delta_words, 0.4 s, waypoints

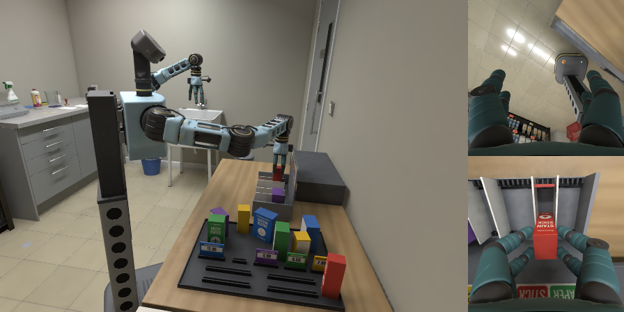R 226 452 1097, 0 100 0, 17 0 98, 30, tips 19 -24 130, 19 22 131, -19 23 131, -19 -24 131. L -213 211 1523, 0 100 0, 42 0 -91, 112, tips 19 66 131, 19 -66 131, -19 -66 131, -19 66 131. Base. Camera 1431, 1 34 94, 100 -4 0

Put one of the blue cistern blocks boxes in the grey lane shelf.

R right 1 up 6 ccw 1 open 5t500498500i500504500m500504500r500498500 L right 0 B500500500
